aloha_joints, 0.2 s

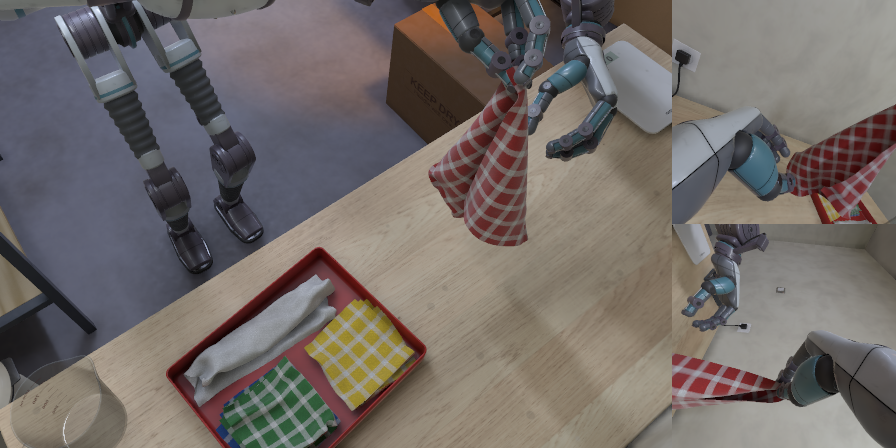R joints 149 13 -105 104 33 -56 35, 791 215 1297, 89 -17 -43, 29 93 24, 0, tips 21 55 153, 31 66 156, 3 60 154. L joints 105 75 -84 93 148 -30 7, 789 360 1079, 7 -91 -41, -100 -8 1, 28, tips 21 -33 153, 30 -82 155, 6 -82 155. Torso joints 430. Base. Camera 1067 -233 1790, -41 29 -87, 58 81 0
[1.838, 1.308, -1.470, 1.625, 2.584, -0.525, 0.129, 0.24, 0.021, -0.033, 0.153, 0.030, -0.082, 0.155, 0.006, -0.082, 0.155, 2.596, 0.232, -1.835, 1.811, 0.583, -0.984, 0.615, 0.00, 0.021, 0.055, 0.153, 0.031, 0.066, 0.156, 0.003, 0.060, 0.154, 0.430, 0.000, 0.000, 0.000]

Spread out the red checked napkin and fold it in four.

[1.838, 1.308, -1.470, 1.625, 2.584, -0.525, 0.129, 0.24, 0.021, -0.033, 0.153, 0.029, -0.082, 0.155, 0.006, -0.082, 0.155, 2.596, 0.232, -1.835, 1.811, 0.581, -0.985, 0.616, 0.00, 0.026, 0.088, 0.137, 0.028, 0.038, 0.143, 0.007, 0.049, 0.148, 0.430, 0.000, 0.000, 0.000]
